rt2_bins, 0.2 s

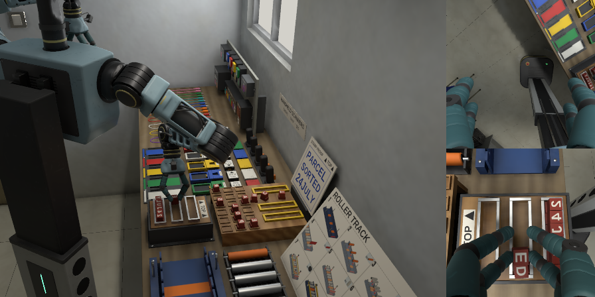R 228 -244 63, -38 -27 -89, -58 82 0, 14, tips 19 -15 131, 19 15 131, -19 16 132, -19 -16 131. L 352 213 464, 0 0 -100, 0 -100 0, 112, tips 19 66 131, 19 -66 131, -19 -66 131, -19 66 131. Base. Camera -768 -871 911, 79 36 -49, 42 -91 2

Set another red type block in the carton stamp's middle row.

0 128 128 128 130 130 128 221 128 128 128 128 128 128 128 128 128 128 128 128 128 128 128 128 128 128 0 128 128 128 128 128 128 128 128 128 128 128 128 128 128 128
